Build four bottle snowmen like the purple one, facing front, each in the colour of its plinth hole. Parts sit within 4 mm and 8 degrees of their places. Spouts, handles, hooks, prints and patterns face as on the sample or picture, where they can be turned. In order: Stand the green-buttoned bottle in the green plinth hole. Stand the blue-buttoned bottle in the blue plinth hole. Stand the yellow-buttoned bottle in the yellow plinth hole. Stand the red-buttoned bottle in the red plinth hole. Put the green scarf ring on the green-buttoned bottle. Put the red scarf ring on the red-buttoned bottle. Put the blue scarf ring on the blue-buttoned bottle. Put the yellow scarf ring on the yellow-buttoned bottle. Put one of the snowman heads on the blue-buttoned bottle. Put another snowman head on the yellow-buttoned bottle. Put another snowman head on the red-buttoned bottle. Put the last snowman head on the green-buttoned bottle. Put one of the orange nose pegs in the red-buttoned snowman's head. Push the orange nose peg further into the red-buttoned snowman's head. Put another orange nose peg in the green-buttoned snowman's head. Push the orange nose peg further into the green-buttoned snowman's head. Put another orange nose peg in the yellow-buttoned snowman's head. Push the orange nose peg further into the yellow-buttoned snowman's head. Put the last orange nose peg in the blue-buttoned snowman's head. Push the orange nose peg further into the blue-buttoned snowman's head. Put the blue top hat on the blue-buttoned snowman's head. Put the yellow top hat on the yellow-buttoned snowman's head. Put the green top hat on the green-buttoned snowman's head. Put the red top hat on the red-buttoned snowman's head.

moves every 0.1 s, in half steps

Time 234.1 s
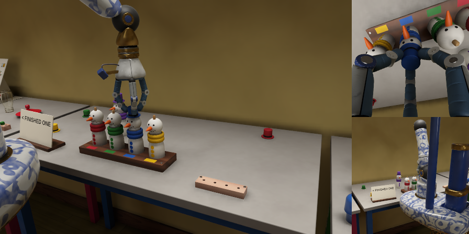C518 R465556449499600499473501596028t500479646i520511646m482510646e403450422

R498496500i501501500m498501500
R494478504t500495500i505503500m494503500
R485462511t500492500i506504500m492504500
R456464531500494500500i505503500
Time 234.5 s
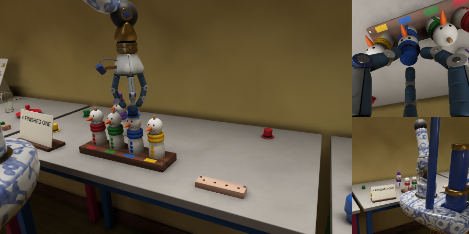C518 R464551450499600499473501596038t500473647i524514646m477513646e401448420

R429478551500488500500
R416492560500484500500
R412504562502478500500m499501500
R410512564502474502500
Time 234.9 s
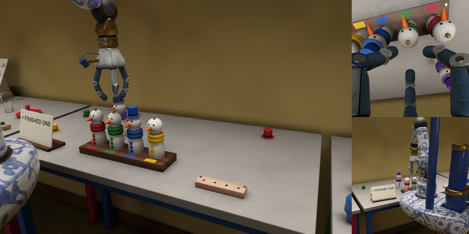C518 R447549462500600499461500592045t500470647i527516646m474515647e393446417

R410514562500470502500
R412518560500468500500
R412520560502466500500
R410522560502466502500
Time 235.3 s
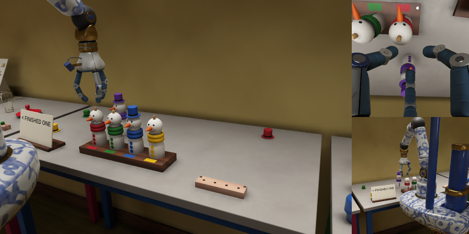C518 R427553476500600499440501580045t500470647i527516646m473515647e389446420

R412522560500464502500
R412524560500464502500
R412526558502464502500
R412526556502464500500e472516538
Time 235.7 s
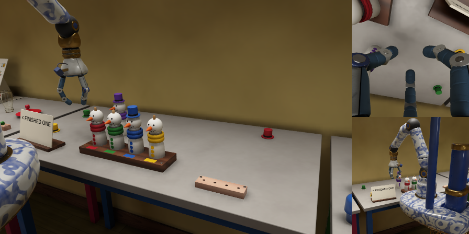C518 R407558489500600499421500561045t500470647i527516646m473515647e385449427

R412526556502466500500e469520540
R412530558502468502500
R412532556502470502500
R413536554502474500500
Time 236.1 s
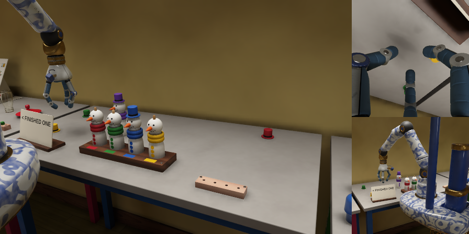C518 R388565502500600500408500540046t500470647i527516646m473515647e378454437

R415542552502476500500
R427546545502482502500
R440546536502488502500
R461542523502492500500
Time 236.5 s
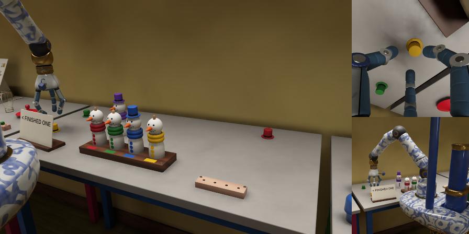C518 R371575512500600500404500526046t500470647i527516646m473515647e372462447

R481534513
R494518506
hold
R500500498
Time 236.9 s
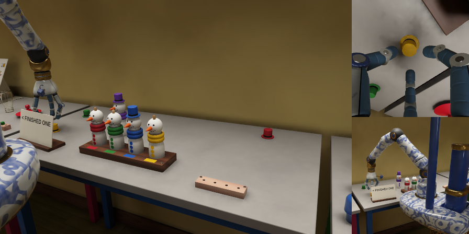C518 R368580513500600501403500525046t500470647i527516646m473515647e371465450

hold
R502502500
R504516500498500500500
R504530500
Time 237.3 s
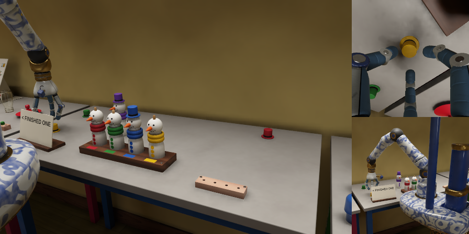C518 R369581513500600500403500525046t500470647i527516646m473515647e371466451

R504536502
R502534500
R500530500
R500524498
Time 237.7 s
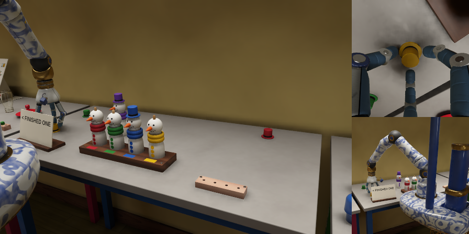C518 R369589513500600500403500525046t500470647i527516646m473515647e371470455

R500512500
R500502500
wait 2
R500500500t500503500i498499500m502499500
Rt500505500i496497500m504498500
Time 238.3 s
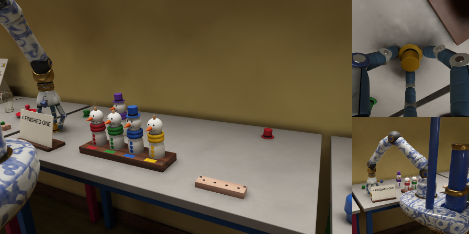C518 R369590513500600500403500525045t500470647i526515646m473515647e371471455

Rt500505500m504498500
R500500500t500505500i496498500m504498500
Rt500505500i496498500m504497500
Rt500505500i496498500m504497500
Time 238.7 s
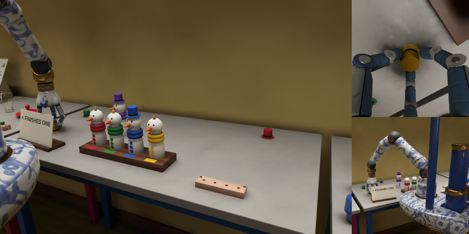C518 R369590513500600500403500525033t500477647i522513647m478513647e371471455

Rt500505500i496498500m504497500
Rt500505500i496498500m505498500
R500494500t500499500i496498500m500500499
R500486500t500504498i496497498m505497497
